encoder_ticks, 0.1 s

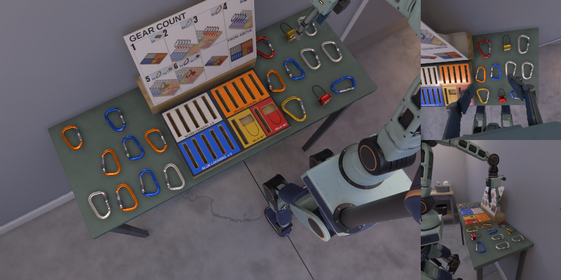R joints 12 8 1 102 6 65 -24, 477 -61 262, 10 8 -99, 18 -98 -6, 89. Torso joints 354. Base. Camera 33 536 1143, 28 -15 -95, -48 -88 0
2187,2145,2057,3209,2121,2784,1775,89,354,0,0,2048

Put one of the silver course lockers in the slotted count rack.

2276,2164,2051,3281,2256,2676,1466,49,354,0,0,2048
